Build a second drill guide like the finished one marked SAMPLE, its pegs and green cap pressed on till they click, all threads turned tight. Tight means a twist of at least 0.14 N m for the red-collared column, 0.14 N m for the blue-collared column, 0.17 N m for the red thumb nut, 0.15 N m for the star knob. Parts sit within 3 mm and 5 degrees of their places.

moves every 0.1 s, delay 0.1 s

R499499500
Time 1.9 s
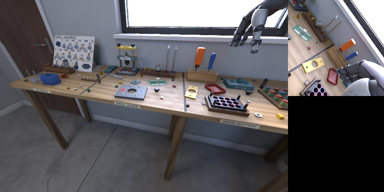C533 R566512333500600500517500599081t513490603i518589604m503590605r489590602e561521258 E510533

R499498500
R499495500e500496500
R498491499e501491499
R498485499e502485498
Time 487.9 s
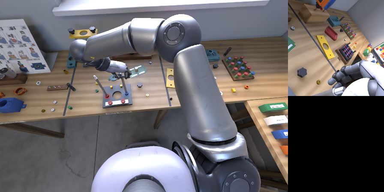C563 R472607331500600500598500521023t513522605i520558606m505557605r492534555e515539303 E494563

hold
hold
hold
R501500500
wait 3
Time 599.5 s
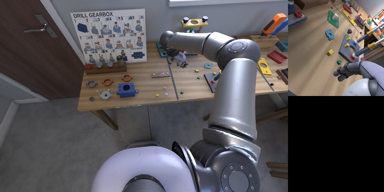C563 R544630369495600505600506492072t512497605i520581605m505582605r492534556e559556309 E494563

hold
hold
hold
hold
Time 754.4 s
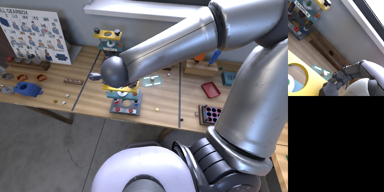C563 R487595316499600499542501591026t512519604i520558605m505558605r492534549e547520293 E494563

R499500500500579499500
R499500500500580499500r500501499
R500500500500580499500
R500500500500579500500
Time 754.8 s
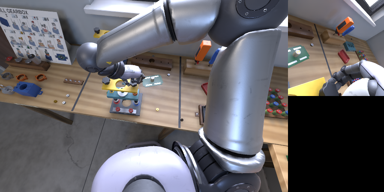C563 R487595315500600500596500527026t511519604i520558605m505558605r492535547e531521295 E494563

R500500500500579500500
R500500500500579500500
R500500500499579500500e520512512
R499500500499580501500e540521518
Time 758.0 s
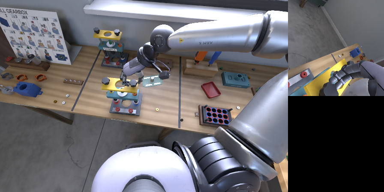C563 R487595315500600500401500489033t512516604i520562605m505562605r491536547e574531290 E494563

Rm500505500r501497505
Rt500498500r501498506
Rr500499505
R499500499500496499500
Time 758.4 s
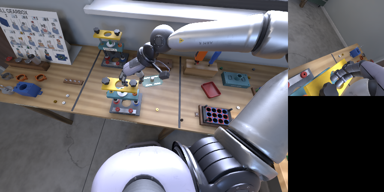C563 R487595315500600500401500489043t513512604i520567605m505567605r492534552e574531290 E494563

R498500499500483499500r500500502
R498500499500466499500
R498500500500448500500
R499500500499434500500
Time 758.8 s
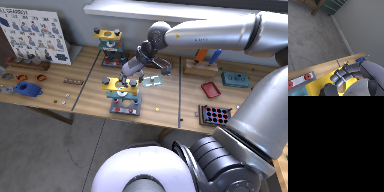C563 R487595315501600500405501468043t513512604i520567605m505567605r492534555e573534293 E494563

R499500500499426501500
R498499499499423501500
R498499499499421501500
R499499498499421500500
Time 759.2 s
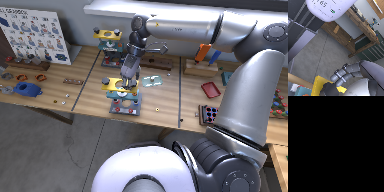C563 R487595315500600501456501410043t513511604i520567605m505567605r492534555e561541303 E494563

R499499498499421500500
R499499499499421500500
R499499499500421500500e454486498
R499499499500422499500e457465485
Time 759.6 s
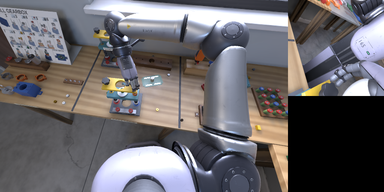C563 R487595315499600500540500408043t513511604i520567605m505567605r492534555e544544309 E494563

R499498498500422499500e460447471
R500498498500422499500e467443463
R501499499500421499500e482451464
R502499500500421499500
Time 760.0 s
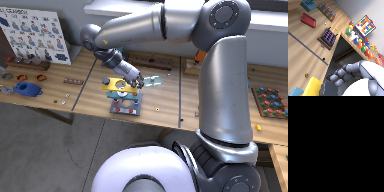C563 R487595315499600501596501471043t513511604i520567605m505567605r492534555e532531302 E494563

R501499500499421499500
R500499500499421499500
R500499499500421499500
R499499499500422500500
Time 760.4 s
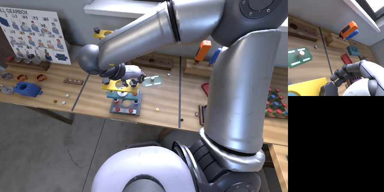C563 R487595315500600499584501554043t513511604i520567605m505567605r492534555e534522296 E494563

R499499498500422500500
R499499499500421500500
R500499499501421500500
R500499499501422500500
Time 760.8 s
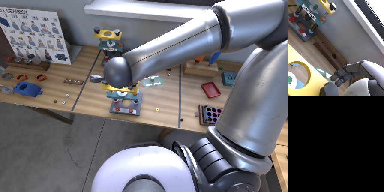C563 R487595315500600498514502599043t513511604i520567605m505567605r492534555e552523294 E494563

R500499499501424500500
R500499499501427500500
R499499500501435501500
R499499501502445502500
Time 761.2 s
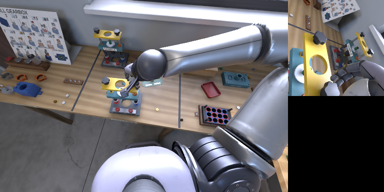C563 R487595315501600498437502577043t513511604i520567605m505567605r492534555e573533292 E494563

R498498501502463502500
hold
hold
R499500499500497500500
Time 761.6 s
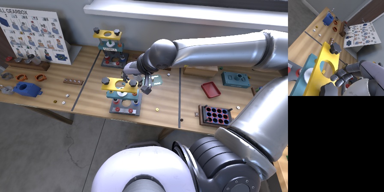C563 R487595315500600500412500547043t513511604i520567605m505567605r492534555e580540291 E494563

hold
R499500500
hold
Rt500504500i500496500m500495500
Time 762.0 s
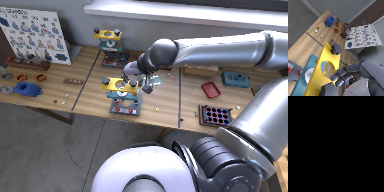C563 R487595315500600500411500545043t513511604i520567605m505567605r492534555e581541291 E494563

Rt500512500i500488500m500488500
Rt500512500i500488500m500488500
Rt500503500i500499500m500499500
Rt500505499i499499499m500498498r500500499
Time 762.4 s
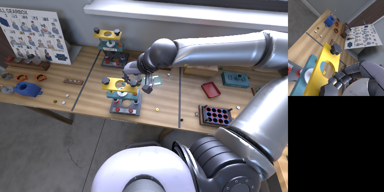C563 R487595315500600500411500545027t513519605i521559606m505559606r492534555e581541291 E494563

Rt501510497i499497498m500496497r500500497
R499500499500503500500t501512497i499495499m500494498
R499499500500515499500t501512497i499493499m500492498
R499499501500529499500r500500498
R499499501500546499500r500500498e478473501
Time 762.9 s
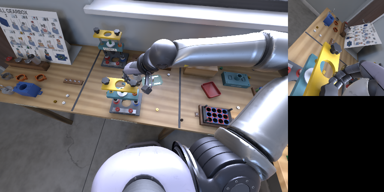C563 R487595315500600500413500549026t513521604i520559605m506560605r492534552e580540291 E494563

R499499500500559500500m499493498r500500498
R499499500501569500500
R499499500502575500500r500500498
R499499500502578500500
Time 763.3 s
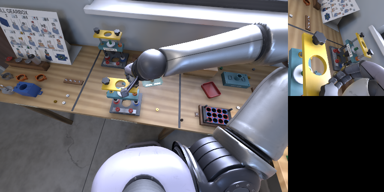C563 R487595315501600498452502588026t513520604i520559605m505559605r492534550e571531291 E494563

R499499500502579500500
R500499500502579500500r500501498
R500499500502579500500
R500500500501579499500
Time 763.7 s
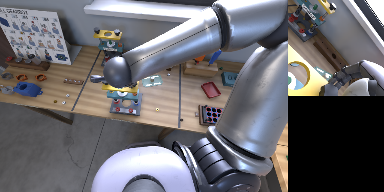C563 R487595316500600499535501594026t513520604i520558605m505559605r492534548e548521293 E494563

R499500499501579499500
R499500499501578499500i500495499m500494498r500501499
R499499499501578499500
R499499499501578500500
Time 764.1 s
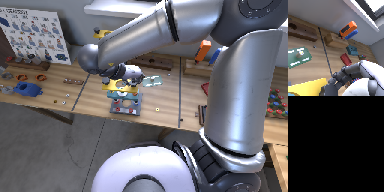C563 R487595316500600500594500534026t512520604i520558605m505559605r492535547e532521295 E494563

R499499499500578500500
R499500499500578500500
R499500500500578500500
R499500500500579500500e531516514
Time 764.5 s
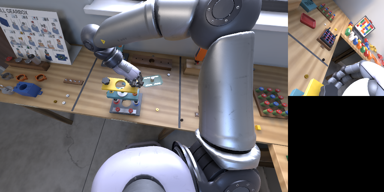C563 R487595315500600500587500451026t512520604i520558605m505559605r492536546e528525298 E494563

R498499500500579500500e551527520
R499500500500579500500e567537521
R499500500499579500500e575542515
R499500500499579500500e577540504
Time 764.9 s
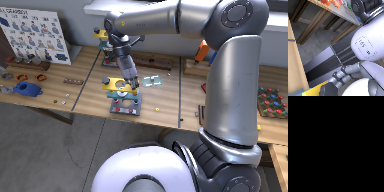C563 R487595315500600501520501402026t513521604i520559605m505559605r492536546e540532303 E494563

R499499500500579500500
R499499500500579500500
R499499500500579501500e554489467
R499499500500571501500
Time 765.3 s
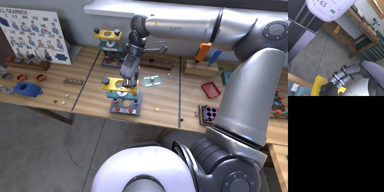C563 R487595315502600500438501421026t513521604i520559605m505559605r492536546e562540302 E494563

R499499500501561502500
R499499500501542502500
hold
hold
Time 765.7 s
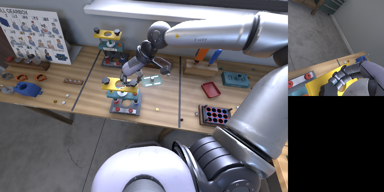C563 R487595316501600499402501480026t513520604i520559605m505559605r492536546e573533292 E494563

hold
hold
hold
Rt500510498i499495499m500495499
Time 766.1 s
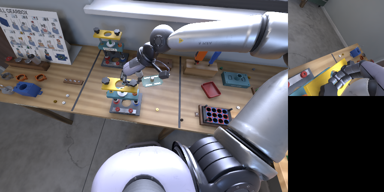C563 R487595315500600500401500488027t513520604i521559605m506560605r492536546e574532290 E494563

Rt500504499i500498499m500498499
Rt500499500i500501500m500501500
Rt500498500i500502500m500502500
Rt500497500i500503500m500503500
Rt500496500i500504500m500504500
Rt500494500i500506500m500505500r500499503
Rm500504500r500498505
Rt500496500r500498507
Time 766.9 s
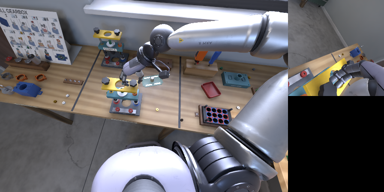C563 R487595316500600500401500488036t513515604i521564605m506564605r492536547e574532290 E494563

hold
Rr500500504
R499500499500489500500i499500500
R499500499500474499500
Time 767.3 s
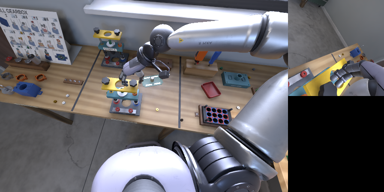C563 R487595316500600500401500488042t513512604i521567605m506567605r492534554e574532290 E494563

R499500500500454499500r500500501
R499500500500439499500
R498500500499429500500
R498499499499424501500
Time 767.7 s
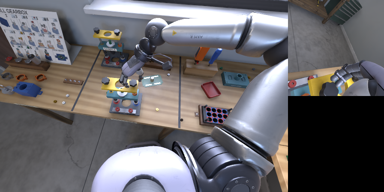C563 R487595316501600501409501459042t513512604i520567605m506567605r492534555e570538297 E494563

R498499499499422501500
R498499498499421501500
R499499498499421500500
R499499498499421499500
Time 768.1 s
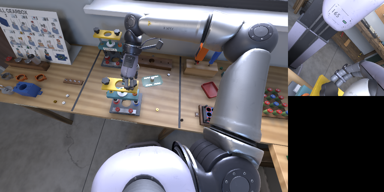C563 R487595316500600501478501402043t513512604i520567605m506567605r492534555e554543306 E494563

R499499499499421499500e452494503
R499499499499421499500e455473490
R499498499500421499500e459453477
R499498498500422499500e463441464
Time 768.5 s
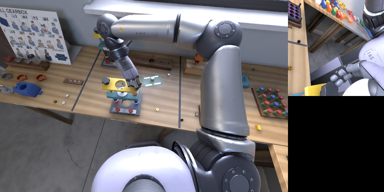C563 R487595315499600500561501420043t513512604i520567605m506567605r492534555e539542308 E494563

R500498498500422499500e475445462
R501499499499422499500
R502499500499421499500
R501500500499421499500
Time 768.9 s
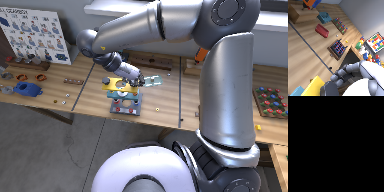C563 R487595316499600501600501494043t513512604i520567605m506567605r492534555e530525298 E494563

R500499500500421499500
R500499499500421499500
R499499499500421500500
R499499499500421500500
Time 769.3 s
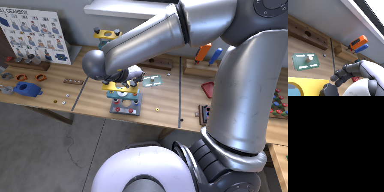C563 R487595316500600500569500572043t513512604i520567605m506567605r492534555e540522295 E494563

R499499499500421500500
R500499499501422500500
R500499498501423500500
R500499499501425500500
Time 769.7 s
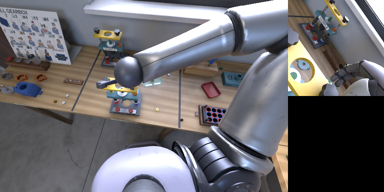C563 R487595316500600498490502599043t513512604i520567605m506567605r492534555e561526294 E494563

R499499499501432501500
R499499501501440501500
R498499501502456502500
R498498501502473501500
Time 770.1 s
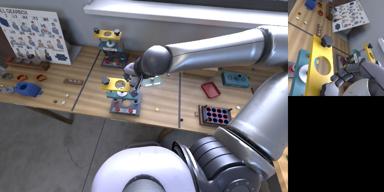C563 R487595315501600499424502565043t513512604i520567605m506567605r492534555e578537291 E494563

hold
R499499500
R499500499500499500500
hold
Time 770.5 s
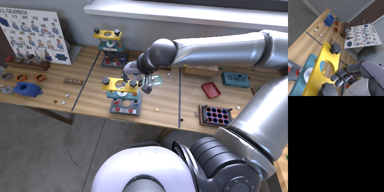C563 R487595316500600500411500545043t513512604i520567605m506567605r492534555e580541291 E494563

Rt500501500i500499500m500499500
Rt500509500i500491500m500491500
Rt500512500i500488500m500488500
Rt500509500i500492500m500492500
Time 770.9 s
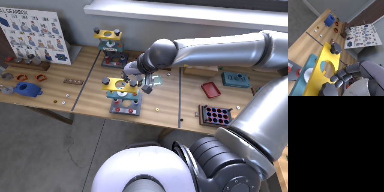C563 R487595315500600500411500545034t513516604i520562605m506562605r492534555e580541291 E494563

Rt500503499i500500499m500500499r500500499
Rt500508498i500499499m500500498r500500498
Rt501510498i499497499m500498498
R499499500500509500500t500507499i500497500m500498500r500500497
R499500500500523500500t500508499i499495500m500497500
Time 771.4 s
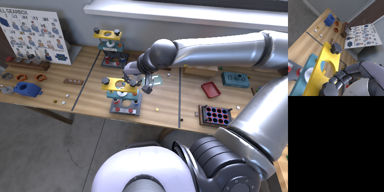C563 R487595315500600500411500545028t513519604i520560605m506559604r492534554e580541291 E494563

R499500499499540499500r500500498
R499500499500555499500t501509498i499494499m499495499r500500498e470469503
R499500500500565500500r500500498
R499500500501572500500t502509498r500500498
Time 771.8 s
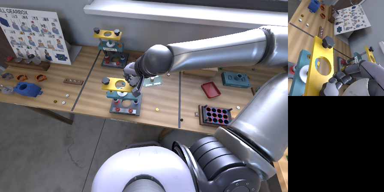C563 R487595315501600499426501567027t512519604i520560606m506559605r492534552e576535291 E494563

R499500500502576500500t502510498r500500498
R499500500502579500500t501512497i499493498m500495498r500501498
R499500500502579500500t501513497
R499500500502579500500r500501499
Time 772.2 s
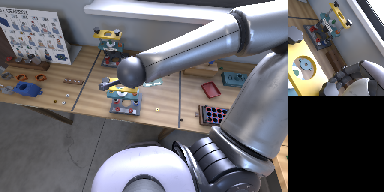C563 R487595315501600498505502600026t513519604i520559605m505558605r492534549e557523293 E494563

R500500500501579499500m500495499r500501499
R500500500501579499500
R500500499501579499500
R500500499501579499500
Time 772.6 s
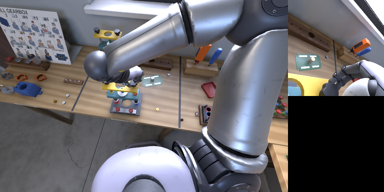C563 R487595316500600499580501561026t513519604i520558605m505558605r492536547e537521295 E494563

R500500499501578499500
R500500499500578499500
R500500499500578500500
R500500499500578500500
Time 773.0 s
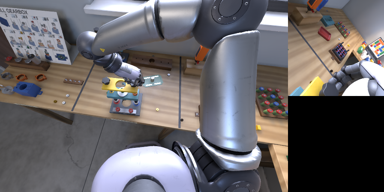C563 R487595315500600500598500479026t512519604i520558605m505558605r492536547e528524297 E494563

R500500499500578500500e523512512
R499500499500579499500e542521517
R499500499500579499500e560532520
R500500499499579499500e572540517
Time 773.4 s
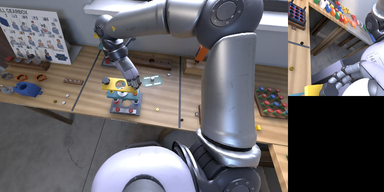C563 R487595315500600501548501412026t513519604i520559605m505558605r492536547e534528301 E494563

R500500499499579500500e577543509
R500500500500579500500e574532496
R499499500500579500500
R499499499500579500500
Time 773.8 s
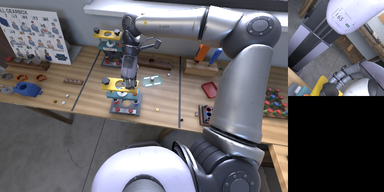C563 R487595315501600500464500407026t512519604i520559605m505558605r492536547e556540304 E494563

R499499499500575501500
R499499499501566501500
R499499499501550502500
R499499499501530502500
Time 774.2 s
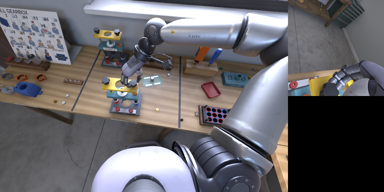C563 R487595315502600499407501463026t512520604i520559605m505558605r492536547e572536295 E494563

hold
hold
hold
hold
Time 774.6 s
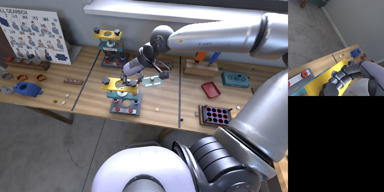C563 R487595315500600500401500488026t512520604i520559605m505558605r492536547e574533290 E494563

hold
Rt501507499i499496499m500497499
Rt500501500i500499500m500499500
Rt500499500i500501500m500501500
R499500500t500498500i500503500m500503500
Rt500497500i500504500m500504500
Rt500494500i500507500m500507500r500499502
Ri500505500m500506500r500499504
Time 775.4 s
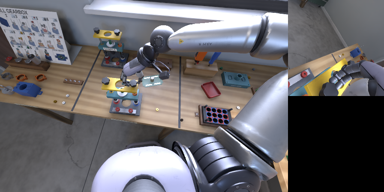C563 R487595315500600500401500488032t512517604i520562605m505561605r492536547e574532290 E494563

Rr500499505
Rr500499505
Rr500499504
R499499499500494499500
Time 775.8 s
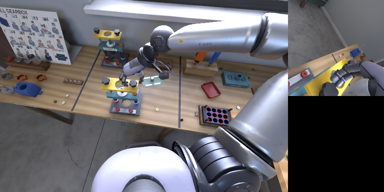C563 R487595315500600500401500488042t512512604i520567605m505567605r492534552e574533290 E494563

R499499499500481499500r500500502
R498500500500464499500
R498500500500447500500
R498500500499435500500
